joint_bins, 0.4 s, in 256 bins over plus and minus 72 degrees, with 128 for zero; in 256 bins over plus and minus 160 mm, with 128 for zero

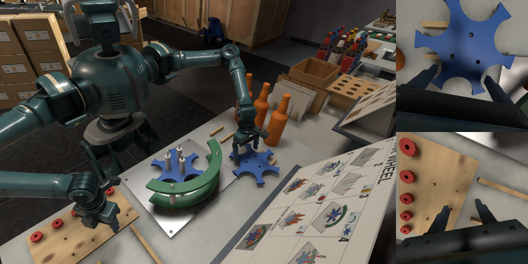R joints 97 74 -110 122 -96 77 -69, 364 -317 62, 0 0 -100, 89 47 0, 60. L joints 101 49 -122 94 -93 60 30, 518 288 38, 17 2 -98, -26 -96 -7, 110. Torso joints 367. Base. Camera 765 -373 724, -48 59 -65, 76 65 3

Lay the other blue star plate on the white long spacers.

128 128 128 128 128 128 128 140 126 127 128 126 127 126 128 255 128 128 128 128
